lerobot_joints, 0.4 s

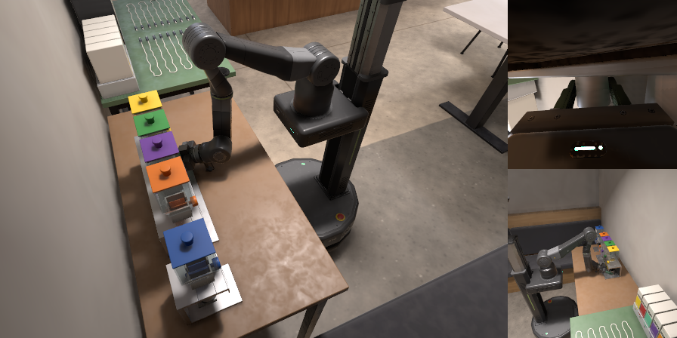R joints -2 74 101 -152 71 -2, 662 -15 39, 87 -40 -27, 42 91 1, 54. Torso joints 475. Base. Camera 652 853 912, -24 -61 -76, -92 39 -1
{"j1.pos": -2.4, "j2.pos": 74.3, "j3.pos": 101.3, "j4.pos": -152.2, "j5.pos": 70.7, "j6.pos": -1.6, "grip.pos": 49, "t1.pos": 474.9, "forward.pos": 0.0, "left.pos": 0.0, "turn_left.pos": 0.0}

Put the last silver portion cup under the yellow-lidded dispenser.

{"j1.pos": -2.4, "j2.pos": 74.4, "j3.pos": 101.2, "j4.pos": -152.2, "j5.pos": 70.6, "j6.pos": -1.5, "grip.pos": 69, "t1.pos": 474.8, "forward.pos": -0.1, "left.pos": 0.2, "turn_left.pos": 0.0}
